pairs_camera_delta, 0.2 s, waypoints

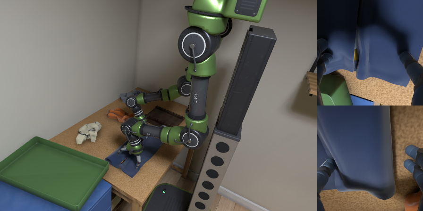R -133 186 1412, -13 84 53, -86 -36 36, 102, tips 0 -60 145, 12 59 147, -12 59 147. L -166 307 1189, -35 72 60, 80 56 -21, 105, tips 0 55 149, 12 -69 147, -12 -65 147. Base. Camera 939, 13 -84 -52

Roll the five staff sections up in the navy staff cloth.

R: position x=+0 y=+0 z=+0 rotation rx=+0.1 ry=+0.0 rz=+0.0 thumb thumb_x=+0 thumb_y=+0 thumb_z=+0 index index_x=+0 index_y=+0 index_z=+0 middle middle_x=+0 middle_y=+0 middle_z=+0 | L: position x=+3 y=+7 z=+2 rotation rx=+0.0 ry=+0.4 rz=-0.6 grip=+21 thumb thumb_x=+0 thumb_y=+29 thumb_z=-8 index index_x=+0 index_y=-2 index_z=+0 middle middle_x=+0 middle_y=-5 middle_z=-1 | base forward=+0 left=+0 turn_left=+0.0
